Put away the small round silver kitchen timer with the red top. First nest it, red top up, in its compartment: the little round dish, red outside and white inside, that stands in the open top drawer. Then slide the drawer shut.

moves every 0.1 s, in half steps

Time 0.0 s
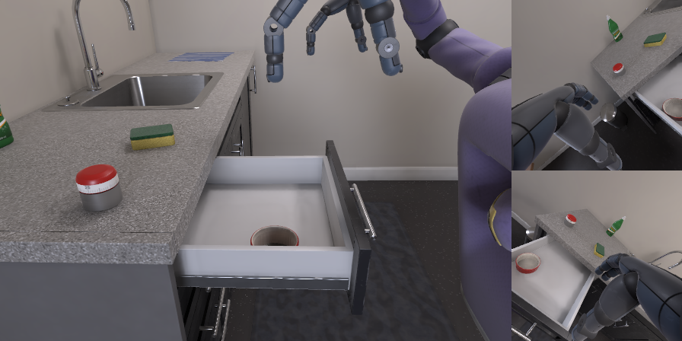C527 R541527436500600500400500506083t517489604i526592607m507592607e608529473 L518516334500600500600500494082t517511604i526408607m507408607e549491257

R503496497 L503498497
R493498493501498501500
R478502485504492504500
R457508472508486506500
R436514462513480510500
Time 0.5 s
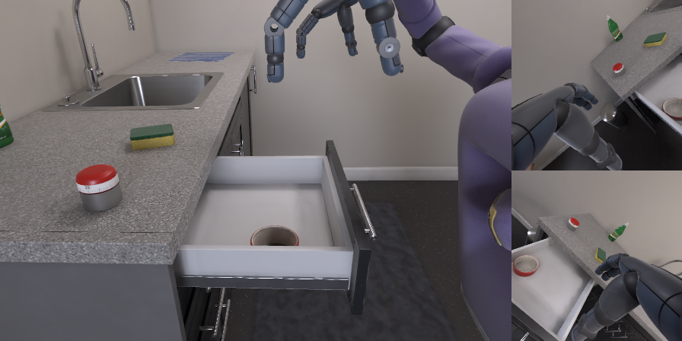C527 R533528432497600504400497499083t517489604i526592607m507592607e605528472 L518516334500600500600500494082t517511604i526408607m507408607e549491257

R422518453515474513500
R415520449515470513500
R410520447517470514500
R409520446517470514500e440478478
R410520445517470514500e435476471
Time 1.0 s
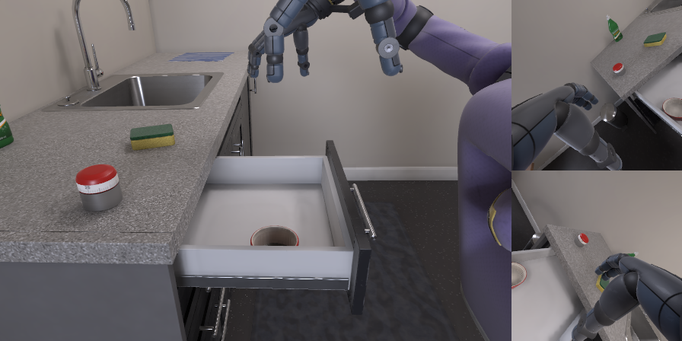C527 R511534421484598515404489474083t517489604i526592607m507592607e591522468 L518516334500600500600500494082t517511604i526408607m507408607e549491257

R412520443517470514500
R412522443515470516500
R413522445515472516500
R413522445517472514500
R413522442517470514500
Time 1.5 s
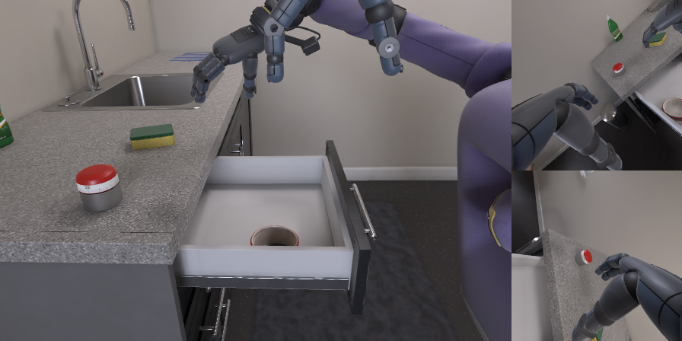C527 R484541405465591524419483444083t517489604i526592607m507592607e573520458 L518516334500600500600500494082t517511604i526408607m507408607e549491257

R413522442517470514500e436502451
R415522443515470516500e436502445
R416522442517470517500
R416524442517470514500
R416522439517472514500
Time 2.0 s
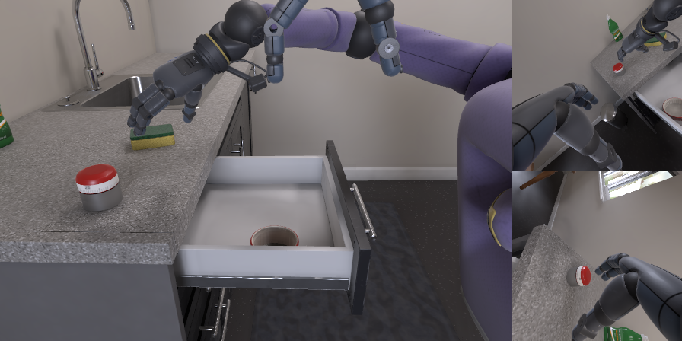C527 R462547392449582525438484423083t517489604i526592607m507592607e556522444 L518516334500600500600500494082t517511604i526408607m507408607e549490257

R418522441517472514500
R426522446514472514500
R436518454513476513500
R453514465510482510500
R469508474507488507500
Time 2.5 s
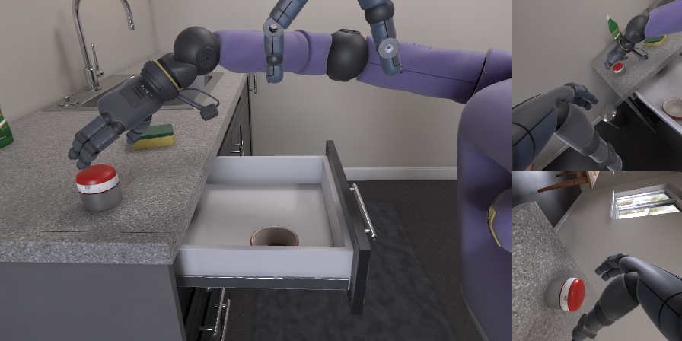C527 R441553378435573521459489409083t517489604i526592607m507592607e543529425 L518516333500600500600500494082t517511604i526408607m507408607e549490257

R485502487504494504500
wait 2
R504496499
hold
R501498499t500504501i500495500m500495500
R496506501
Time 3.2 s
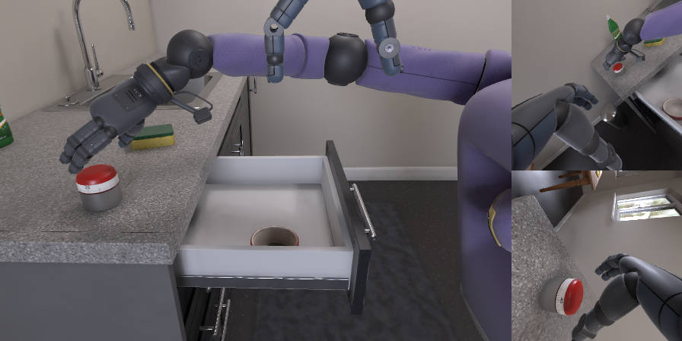C527 R439553377433572521461490409083t517490604i526591607m507591607e542530421 L518516333500600500600500494082t517511604i526408607m507408607e549490257

R490514504501500501500i500495500m500495500
R483522505t500505501i500499500m500499500
R483526505t500501500i500499500m500499500
R489528503
R497524503t500499500
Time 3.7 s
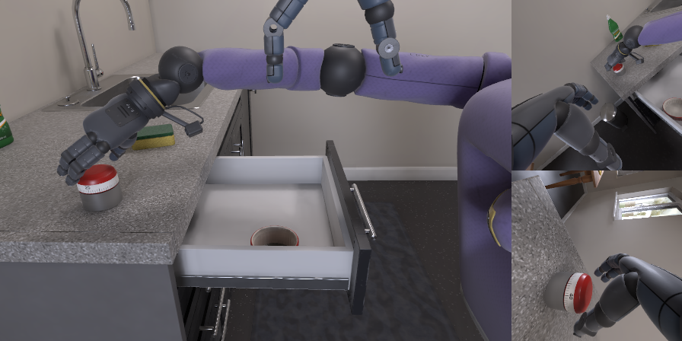C527 R435560378433571521461490408077t517495605i526587607m507587607e540535417 L518516333500600500600500494082t517511604i526408607m507408607e549490257

R501518501
R503512500t500508500i500493500m500493500
R504506499t500512500i500488500m500488500
R506502497t500511500i500488500m500488500
Rt500511500i500488500m500488500
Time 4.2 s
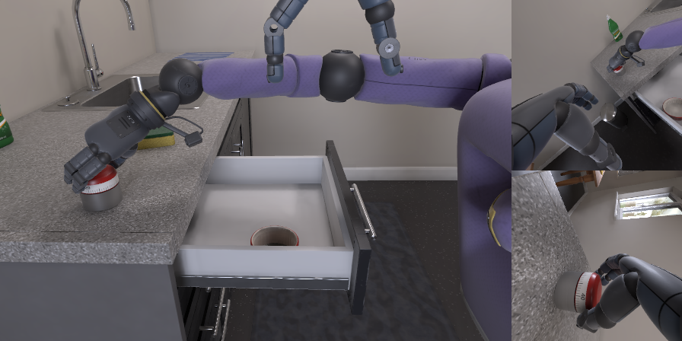C527 R434563378433571521461490408060t517503606i526578607m507578607e540537417 L518516333500600500600500494082t517511604i526408607m507408607e549490257

Rt500506500i500497500m500499500
Rt501519500i500490499m500496500
Rt502531496i500482497m500491499
Rt503533495i500479496m500490499
Rt504533493i500476494m500487498
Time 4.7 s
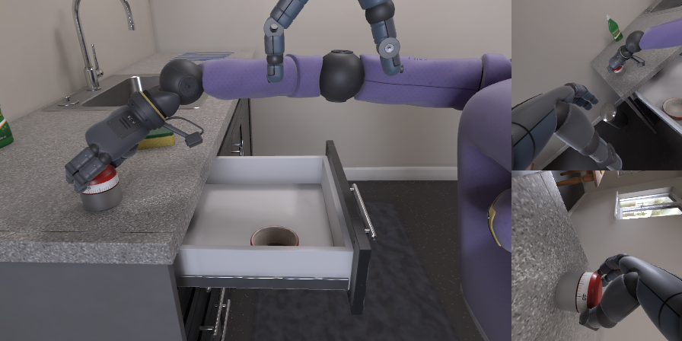C527 R435563378433571521461490409054t515507606i526576607m507576607e540537417 L518516333500600500600500494082t517511604i526408607m507408607e549490257

R506494497
R509494497e500494497
Ri500476495
hold
hold
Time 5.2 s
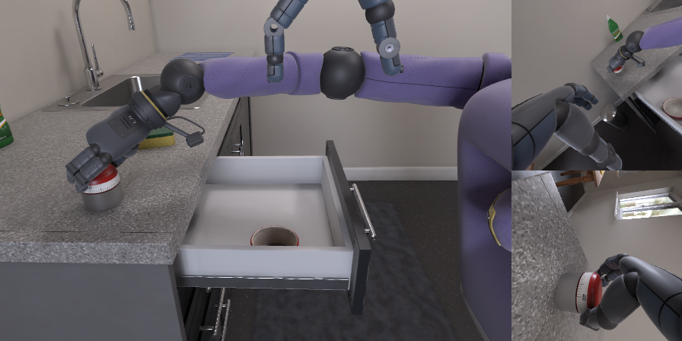C527 R435563378433571521461490408053t515506605i526575607m507575607e540535418 L518516333500600500600500494082t517511604i526408607m507408607e549490257

R511480500
R524464502500498500500t506533494
R551458507500488500500
R578464511500476500500
R596476516500468500500e541502588
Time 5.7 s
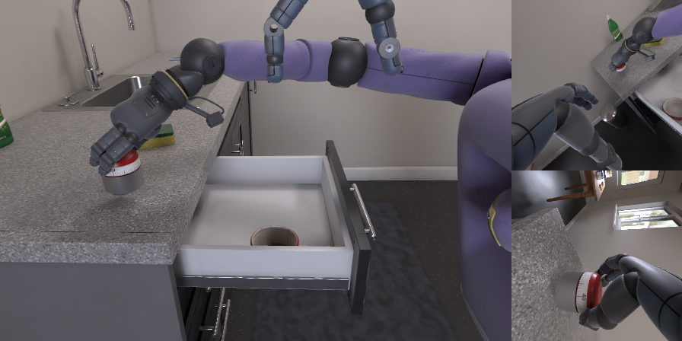C527 R447556380431571513472490405053t515506606i526575607m507575607e545533429 L518516333500600500600500494082t517511604i526408607m507408607e549490257

R602488516500464500500e549510586
R604494516500460500500e548520576
R604494516500460500500e547526566
R602500516500460500500e547528557
R596508513500460500500
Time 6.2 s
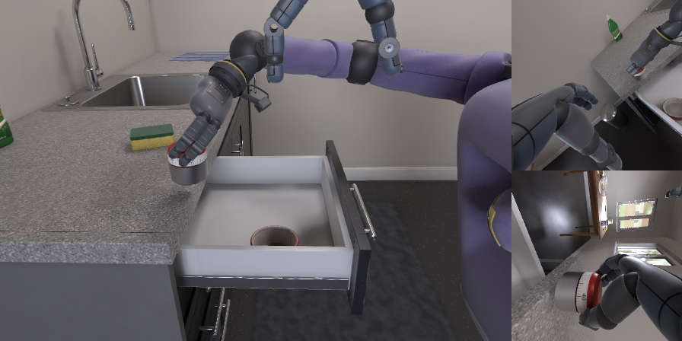C527 R473556383430571488507490401053t516506606i526575607m507575607e558537450 L518516334500600500600500494082t517511604i526408607m507408607e549491257

R590520510500460500500
R585534507500460497500t506533494
R575550506500460497500
R566562503500460500500e524540516
R562572501500460500500e518538510
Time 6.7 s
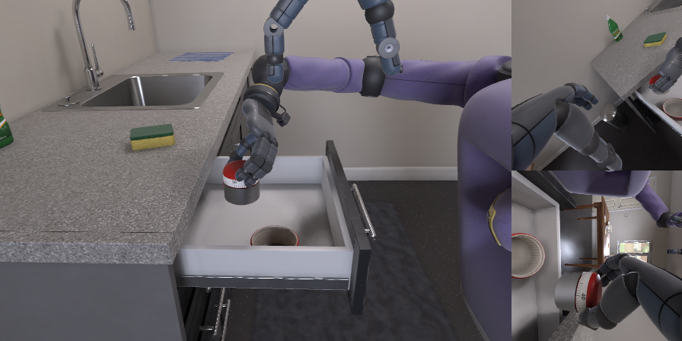C527 R494569385439571465542491410053t517506606i526575607m507575607e568546458 L518516334500600500600500494082t517511604i526408607m507408607e549490257

R558574500500462500500e513538504
R551568498500466500500e510536502
R542558498500472500500e504528499
R533540499501480499500
R521524499501486499500
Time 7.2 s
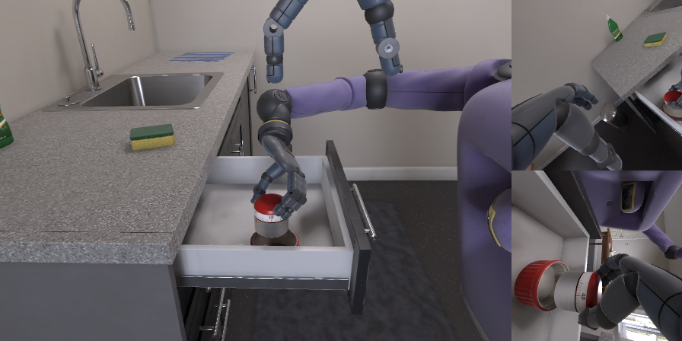C527 R505585384451571450564490423054t517506606i526575607m507575607e572554459 L518516334500600500600500494082t517511604i526408607m507408607e549491257

R510508499
R504500499
hold
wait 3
R500496497
R499496499
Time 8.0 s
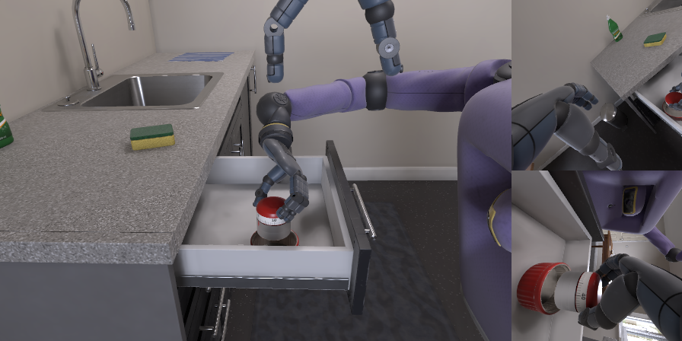C527 R505586384452572449565490425054t517506606i526575607m507575607e571555459 L518516334500600500600500494082t517511604i526408607m507408607e549491257

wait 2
R503496497
R503498497
R504508493
R506518489
R506528492
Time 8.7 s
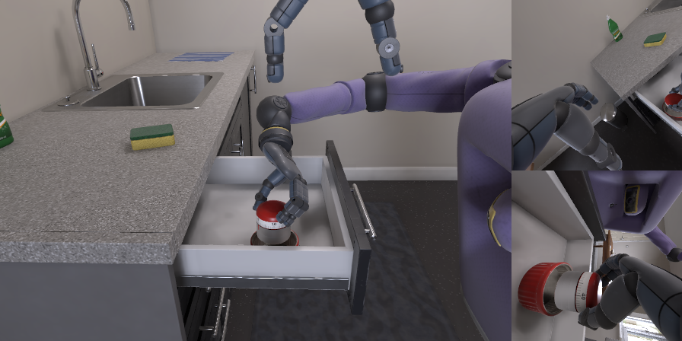C527 R505588383452572449565490424054t517506606i526575607m507575607e571556459 L518516334500600500600500494082t517511604i526408607m507408607e549491257

R504534496
R501536499
R501532499
R501522499t506534494
R501514499
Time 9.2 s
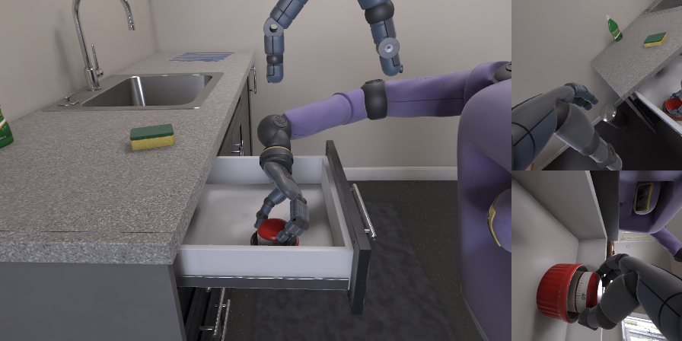C527 R505597383452572449565490425054t517506606i526575607m507575607e571560458 L518516334500600500600500494082t517511604i526408607m507408607e549491257

R501508499
R504506499
R504504499
hold
R501500499
hold
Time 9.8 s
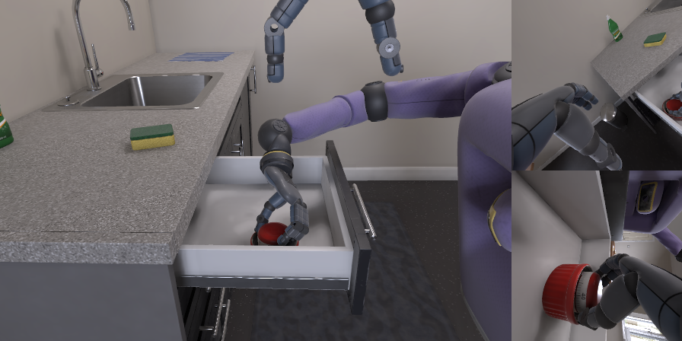C527 R506599383452571449565490425055t517505606i526575607m507575607e572561458 L518516334500600500600500494082t517511604i526408607m507408607e549491257

Rt504526497i499482497m500490499
R501498499t501509500i500494500m500497500
R501496499t500499500i500501500m500501500
R501494499t500497500i500503500m500503500
R501488499e496490499
R504476501t500497500i500504500m500504500
R510466507t500505500i500495500m500495500
R525458523503504503500t500505500i500495500m500495500
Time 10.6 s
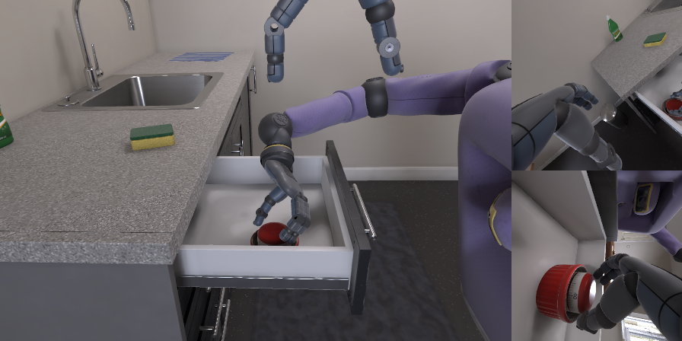C527 R506595384452572450565490424061t517502606i526579607m507579607e572559459 L518516334500600500600500494082t517511604i526408607m507408607e549490257

R539454540506510506500
R553450555508516509500t500504500i500495500m500495500
R560450562510518510500t500504500
R561450566510516513500t500505500i500496500m500498500
R562452568510516513500t501518498i500487498m500493499
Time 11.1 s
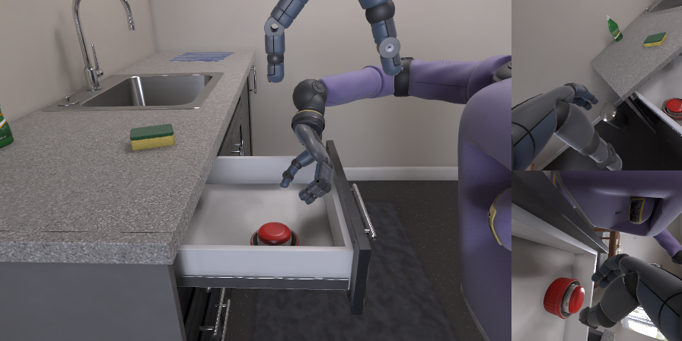C527 R519583399440570462554501416046t517510606i526571607m507571607e593549470 L518516334500600500600500494082t517511604i526408607m507408607e549490257

R565458568510518510500t500504500i500496500m500498500
R565464568510518510500t501512498i500490498m500494499
R567476569511518512500t499505500i500492500m500492500
R571488571511518512500t500503500i500496500m500498500e618460492
R572500569510518510500t501513497i500490497m500495499e619466482
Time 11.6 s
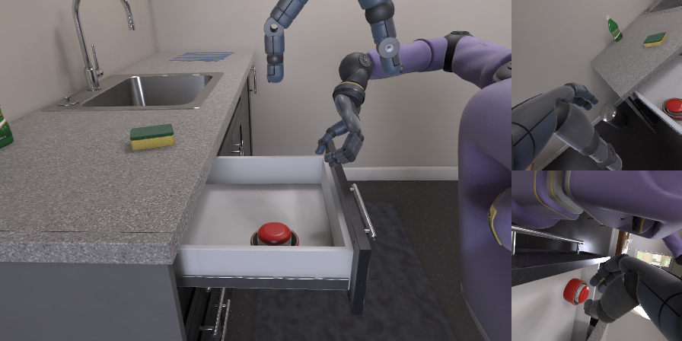C527 R537576418428566480539515409022t517522605i526560606m507560606e625536473 L518516334500600500600500494082t517511604i526408607m507408607e549491257

R572506569510518510500t500501501i500496501m500496501e614468471
R572512569513518510500t499501501i500497501m500497501e611472462
R572518569511518512500t499498501i500498501m500498501
R567526569511518512500t500507498i500494498m500497499
R555536569511520512500t502519494i500487495m500493498
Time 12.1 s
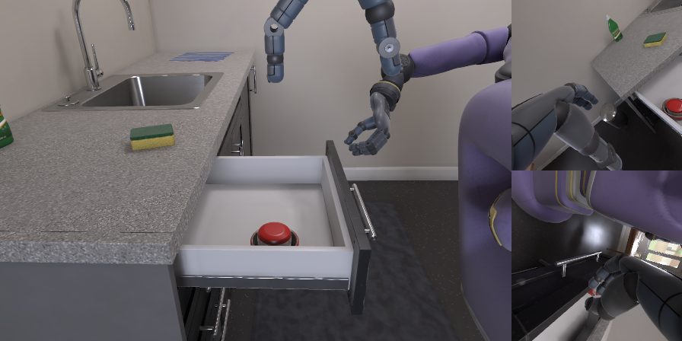C527 R555580438419559499520527406013t517527605i526555606m507555606e655530462 L518516334500600500600500494082t517511604i526408607m507408607e549491257

R533552563511520512500t500503499i500497499m500499499
R513564554510518510500t501506498i500494498m500498500
R499562542510514507500t499489503i500505502m500505502
R490550530507510504500t499491503i500504502m500504502
R483530517e480522517
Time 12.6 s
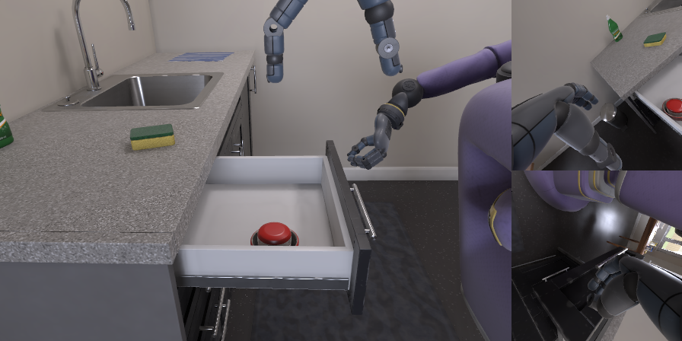C527 R558595452416551516504535407008t517530604i526553606m507553606e660534460 L518516334500600500600500494082t517511604i526408607m507408607e548491257

R481514507501502501500e479522515
R489502500e487512510
hold
hold
hold
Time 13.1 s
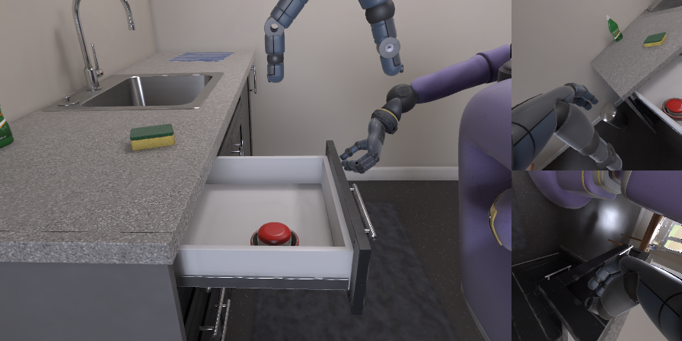C527 R555597453415551517503536407013t517526606i526554606m507554606e657537461 L518516334500600500600500494082t517511604i526408607m507408607e549491257

R493498498
R483498500
R476496501
R472496500
R456496501500502503500
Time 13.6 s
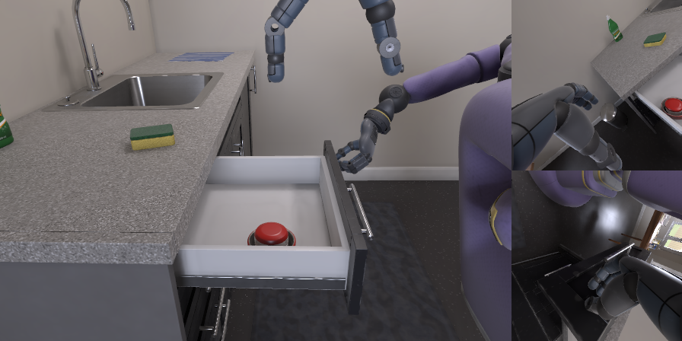C527 R550598453416551517503536407012t517526606i526554606m507554606e653538464 L518516334500600500600500494082t517511604i526408607m507408607e549491257

R436496503500504506500
R421496504500504508500
R414496503500502508500
R411496503501502507500
R411496503501504507500
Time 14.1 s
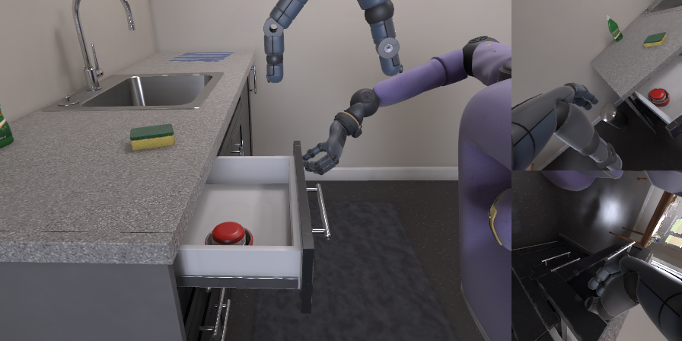C527 R529598454413546518499536407013t517526606i526554606m507554606e636540471 L518516334500600500600500494082t517511604i526408607m507408607e548491257

R411496503500504508500
R409494504500504508500
R409494504500502508500m500501501
R409494504500502508500
R409496504500504508500
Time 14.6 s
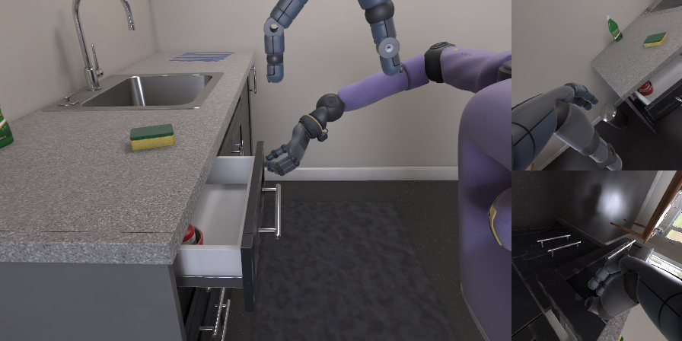C527 R507598456411541520495535406013t517526606i526555607m507555607e614543474 L518516334500600500600500494082t517511604i526408607m507408607e549491257

R411496503500504508500
R414496503500504508500
R416494503500504508500
R426494502500504508500
R438496502500504508500e445528483
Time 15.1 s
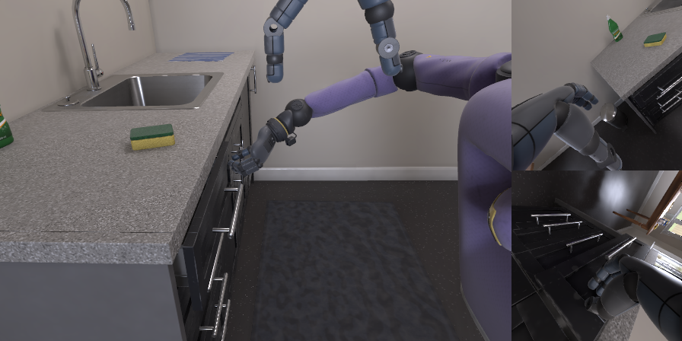C527 R483597457409534523489534407013t517526606i526555607m507555607e595547471 L518516334500600500600500494082t517511604i526408607m507408607e549491257

R456498501e461526485
R469498499e468520487
R475496500
R475496500
R475496500
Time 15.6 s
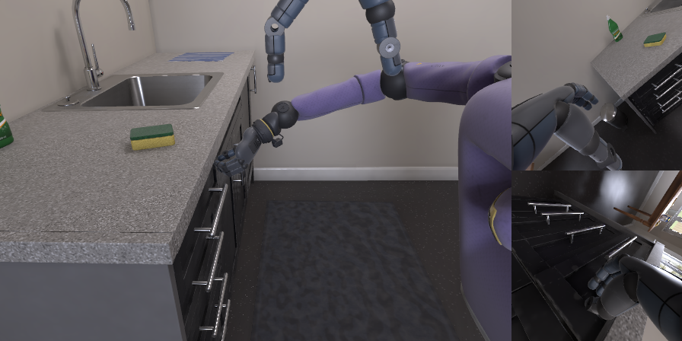C527 R475598458408533523489534407013t517526606i526554607m507554607e587551468 L518516334500600500600500494082t517511604i526408607m507408607e549490257

R479496501
R489496500
hold
hold
hold
hold
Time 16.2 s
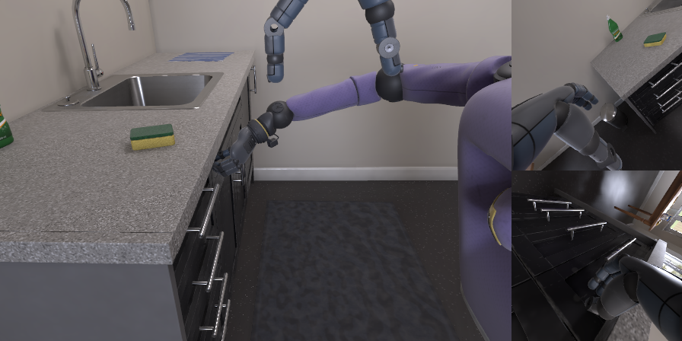C527 R472598458408533523488534407013t517526606i526555607m507555607e584552467 L518516334500600500600500494082t517511604i526408607m507408607e549490257

hold
R514496497e508510503
R530492496e525508509
R551490495
R564484494t500494500i500505500m500505500
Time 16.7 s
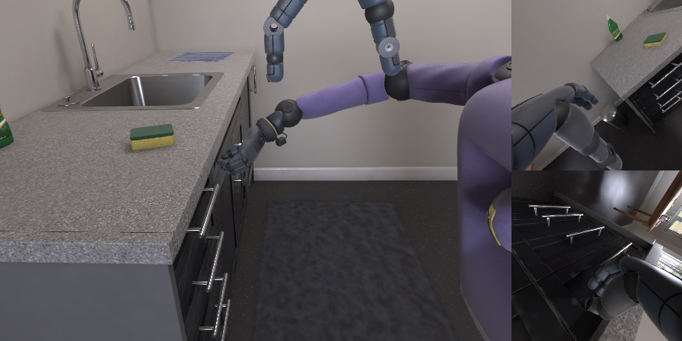C527 R480596458408533524488534407013t517526606i526555607m507555607e590552469 L518516334500600500600500494082t517511604i526408607m507408607e549490257

R574476493t500482500i500517500m500515500
R575468494t500472500i500528500m500523501
R567466494t500469499i500532500m500529500
R552472494i500523499m500522499
R537478495t500488498m500513499
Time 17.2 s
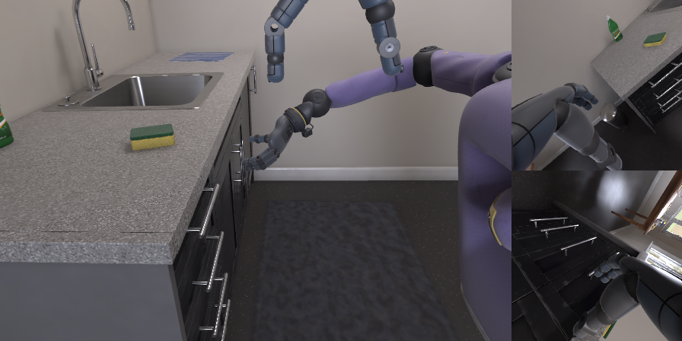C527 R496590456408533524488534407082t517491605i526589607m507589607e607545473 L518516334500600500600500494082t517511604i526408607m507408607e549490257

R524484496
R511490497
R504494499
hold
hold
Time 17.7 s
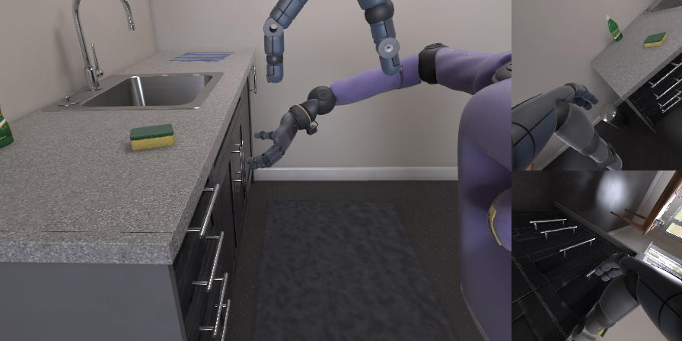C527 R498589456408533523488534407083t516489604i526591607m507591607e610544474 L518516334500600500600500494082t517511604i526408607m507408607e549491257

hold
hold
hold
hold
hold
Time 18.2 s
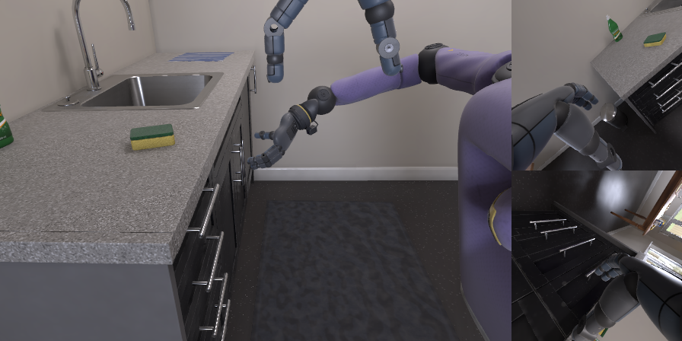C527 R498589456408533523488534407083t516489604i526591607m507591607e610544474 L518516334500600500600500494082t517511604i526408607m507408607e549491257

done
